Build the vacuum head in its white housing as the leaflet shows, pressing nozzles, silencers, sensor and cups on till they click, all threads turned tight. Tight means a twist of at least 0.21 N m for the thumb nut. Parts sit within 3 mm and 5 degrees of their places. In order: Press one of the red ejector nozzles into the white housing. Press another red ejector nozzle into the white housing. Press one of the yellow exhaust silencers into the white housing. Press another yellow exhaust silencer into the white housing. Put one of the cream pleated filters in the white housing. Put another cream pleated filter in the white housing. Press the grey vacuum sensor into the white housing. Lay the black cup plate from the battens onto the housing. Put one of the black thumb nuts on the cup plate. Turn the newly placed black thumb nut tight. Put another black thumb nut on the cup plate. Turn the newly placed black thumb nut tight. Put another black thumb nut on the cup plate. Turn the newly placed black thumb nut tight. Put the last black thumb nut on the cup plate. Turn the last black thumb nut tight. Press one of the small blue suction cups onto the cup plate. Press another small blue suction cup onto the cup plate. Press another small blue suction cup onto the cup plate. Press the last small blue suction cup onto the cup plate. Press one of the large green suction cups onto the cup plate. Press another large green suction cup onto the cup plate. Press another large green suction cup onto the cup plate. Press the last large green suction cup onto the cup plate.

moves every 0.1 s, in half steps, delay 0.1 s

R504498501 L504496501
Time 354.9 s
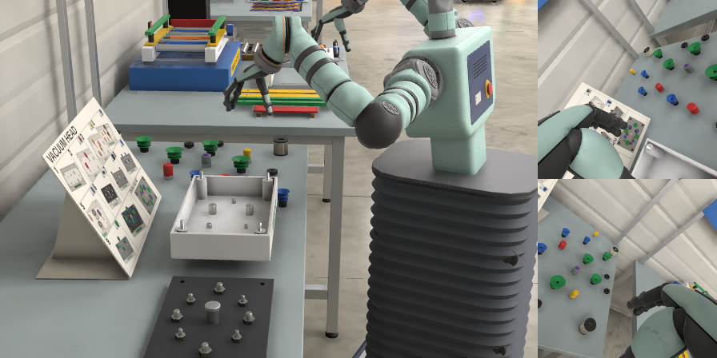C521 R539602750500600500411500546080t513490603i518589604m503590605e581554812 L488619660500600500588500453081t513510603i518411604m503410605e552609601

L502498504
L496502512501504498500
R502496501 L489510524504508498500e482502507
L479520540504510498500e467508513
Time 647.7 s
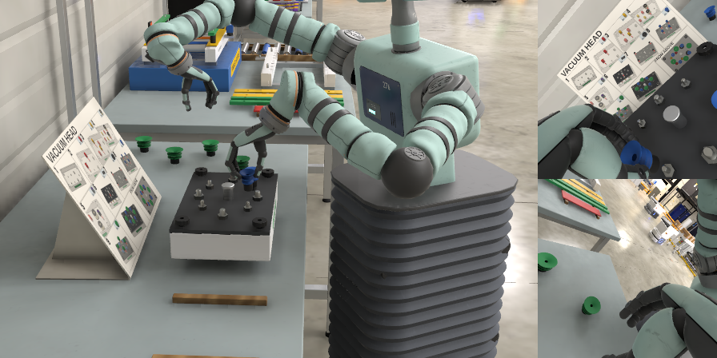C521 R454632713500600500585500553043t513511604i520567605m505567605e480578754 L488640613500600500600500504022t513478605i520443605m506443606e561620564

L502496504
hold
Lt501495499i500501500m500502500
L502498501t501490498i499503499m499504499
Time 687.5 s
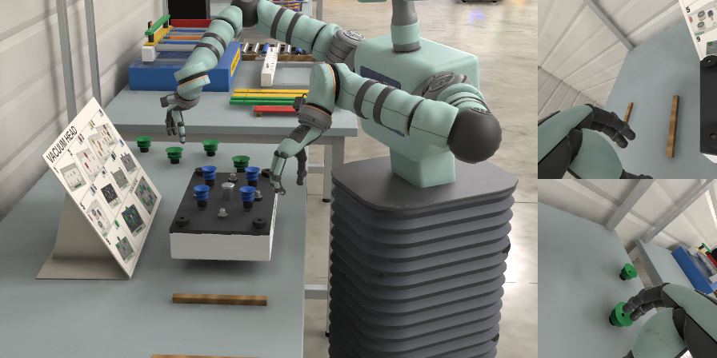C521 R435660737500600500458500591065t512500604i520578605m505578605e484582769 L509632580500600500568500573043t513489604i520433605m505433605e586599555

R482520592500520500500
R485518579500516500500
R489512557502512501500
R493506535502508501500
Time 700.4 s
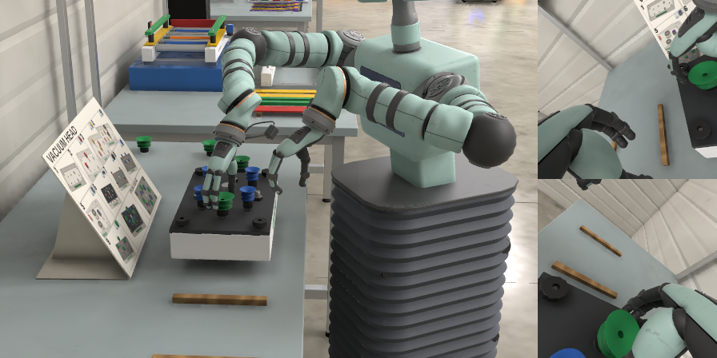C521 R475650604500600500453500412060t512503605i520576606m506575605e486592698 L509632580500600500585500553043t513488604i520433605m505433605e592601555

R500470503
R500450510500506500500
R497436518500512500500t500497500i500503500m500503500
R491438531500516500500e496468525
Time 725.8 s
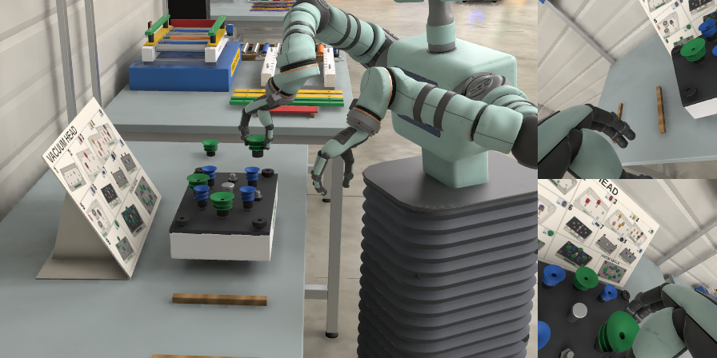C521 R493630629500600501422500563035t513514605i520561605m506562605e522573687 L529632579500600500585500553043t513489604i520433605m505433605e613601555

R501544498497492500500
R502538501499492502500
R502526501
R502512504500498500500
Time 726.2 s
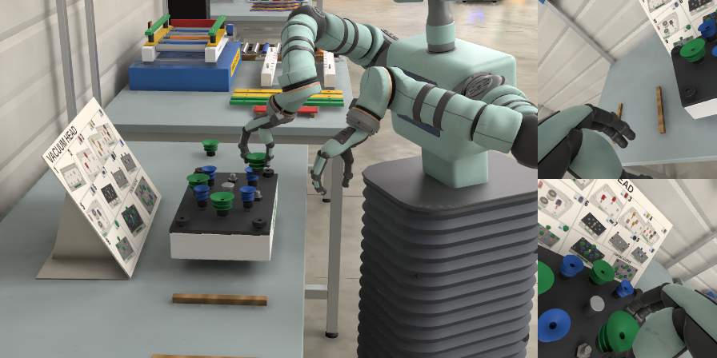C521 R493639628500600500419500559035t513514605i520561605m506562605e520577687 L529632580500600500585500553043t513489604i520433605m505433605e613601555

R502502504
hold
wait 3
R501496506
hold
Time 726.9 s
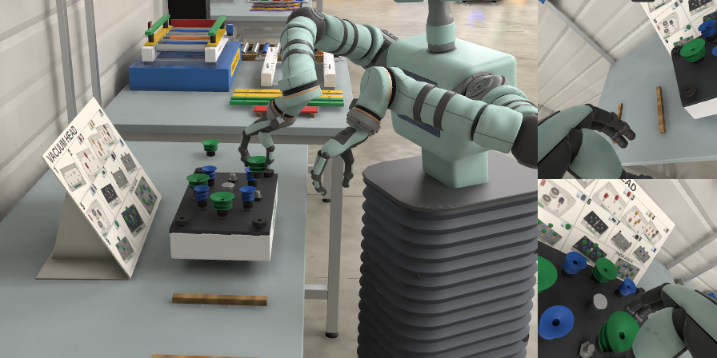C521 R493639628500600500419500558035t513514605i520561605m506562605e520577687 L529632579500600500585500553043t513489604i520433605m505433605e613601555

hold
hold
R502504504
R501512506
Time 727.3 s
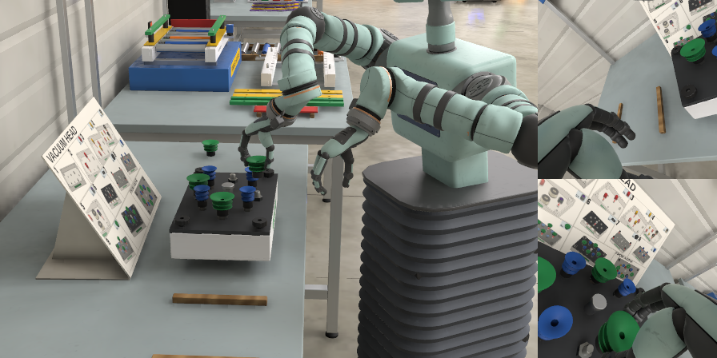C521 R493640628500600500419500558035t513514605i520561605m506562605e520578687 L529632579500600500585500553043t513489604i520433605m505433605e613601555

R501522506
R501530506e490528500
R499526504
R500516503
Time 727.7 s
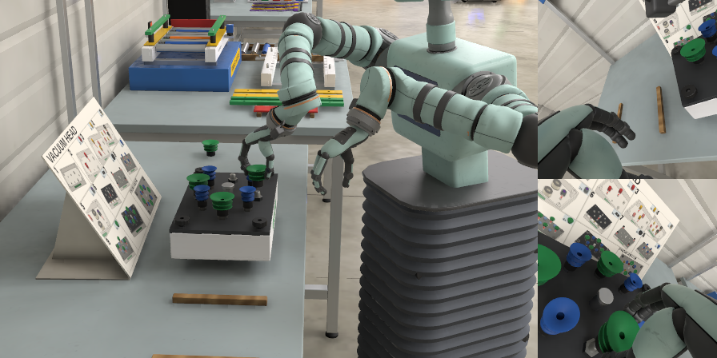C521 R492646629500600500419500558035t513514605i520561605m506562605e518582687 L529632579500600500585500553043t513489604i520433605m505433605e613601555

R502512504
R502508504
R500508503
R500506503
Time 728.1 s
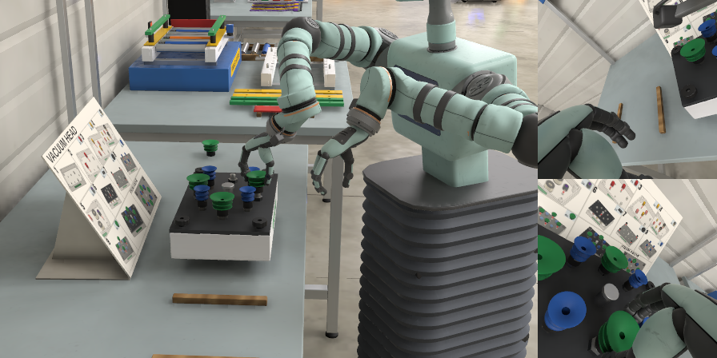C521 R492649629500600500419500558035t513514605i520561605m506562605e517583687 L529632579500600500585500553043t513489604i520433605m505433605e613601555

R502502504
hold
hold
hold
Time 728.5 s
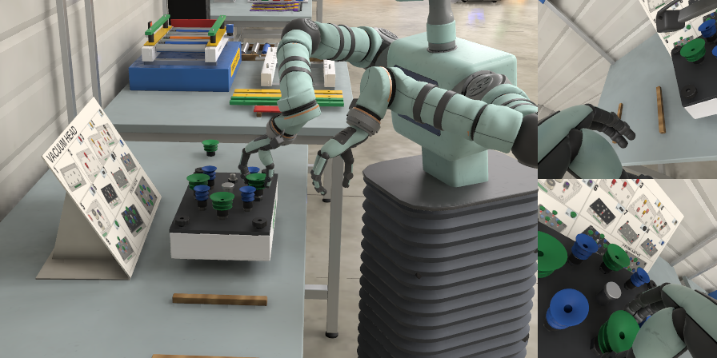C521 R492650629500600500419500558036t513513605i520562605m506562605e517584687 L529632579500600500585500553043t513489604i520433605m505433605e613601555

Rt501511498i499494499m500496499
Rt502524495i498488498m499490497
Rt503535488i498482495m499484494
Rt504536487i498480494m499483493
R500500503i498479494m500483493
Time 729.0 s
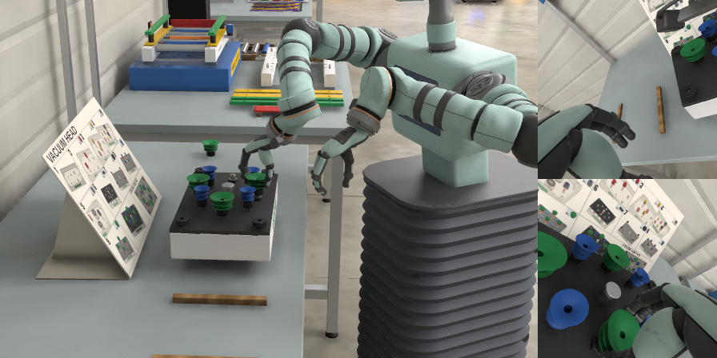C521 R492650629500600500419500558032t513516604i520561605m505561605e517584687 L529632579500600500585500553043t513489604i520433605m505433605e613601555

R500506503
R502510504
R502512504
R502516504
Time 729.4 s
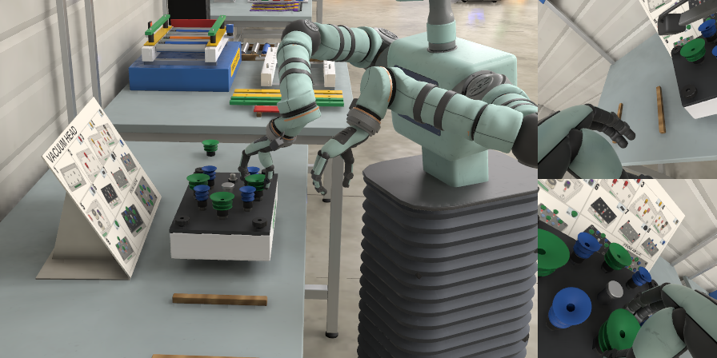C521 R493651629500600500419500558032t513516604i521561605m506561605e517585686 L530632579500600500585500553043t513489604i520433605m505433605e613601555

R500520503
R500520503
R499520504
hold
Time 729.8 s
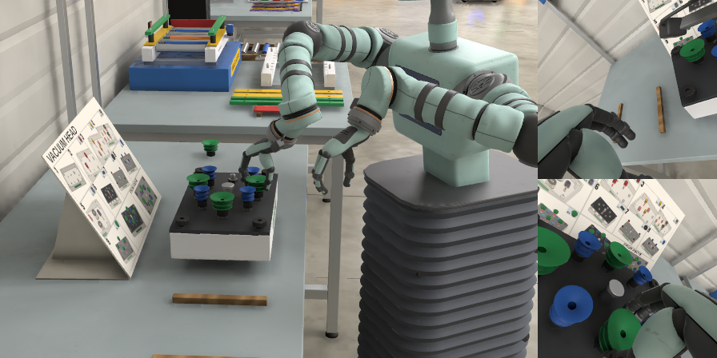C521 R493651629499600500419499558032t513515604i521561605m506560604e517586686 L530632580500600500585500553043t513489604i520433605m505433605e613601555

hold
R499514504
R501508506
R501500506
R501492506
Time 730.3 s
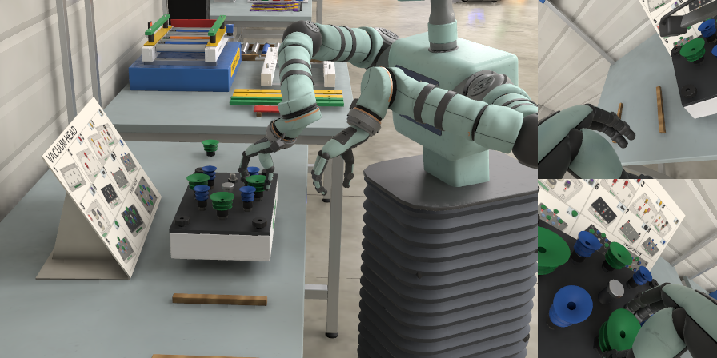C521 R492651629500600500419499558032t513515604i521560605m506560604e517585686 L529633579500600500585500553043t513489604i520433605m505433605e613601555

R501492506
R501492506
hold
hold
